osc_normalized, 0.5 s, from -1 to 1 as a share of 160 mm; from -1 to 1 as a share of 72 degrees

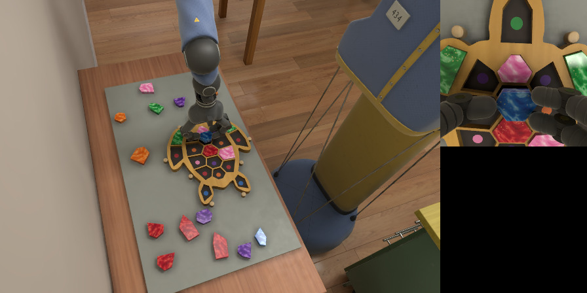R 613 -167 911, -3 0 -100, -99 12 3, 36, tips 0 -30 158, 15 28 160, -15 28 160. Camera 886 384 1813, -28 -46 -84, -91 42 8

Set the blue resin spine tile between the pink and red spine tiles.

[0.015, 0.005, -0.053, 0.008, -0.001, -0.019, 0.73, 0.000, 0.000, 0.000, 0.000, 0.000, 0.000, 0.000, 0.000, 0.000]
